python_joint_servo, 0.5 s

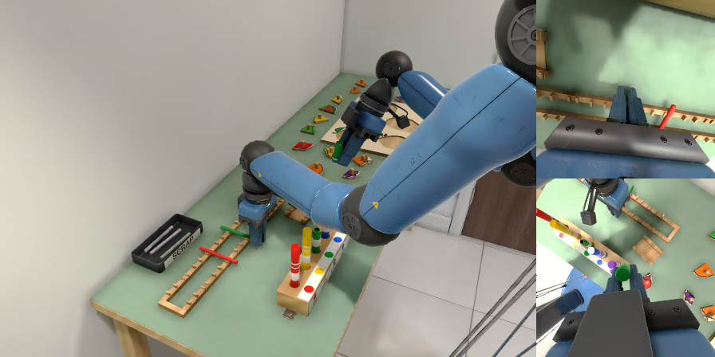R joints -16 13 107 22 -102 -44, 515 -7 199, 17 43 -89, 93 -37 0, 17. L joints -3 23 65 -1 -86 27, 580 192 22, 3 2 -100, -40 92 0, 8. Torso joints 707. Base. Camera -61 659 707, 66 -52 -54, -62 -78 -1
right.servo_j([-0.278, 0.235, 1.874, 0.384, -1.782, -0.770])
right.gripper.move(0.017)
left.servo_j([-0.055, 0.408, 1.130, -0.017, -1.509, 0.468])
left.gripper.move(0.008)
torso.move(0.707)
base.move(0.000, 0.000, 0.000)

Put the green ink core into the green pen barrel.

right.servo_j([-0.277, 0.234, 1.876, 0.384, -1.783, -0.771])
right.gripper.move(0.000)
left.servo_j([-0.103, 0.366, 1.319, -0.117, -1.632, 0.357])
left.gripper.move(0.005)
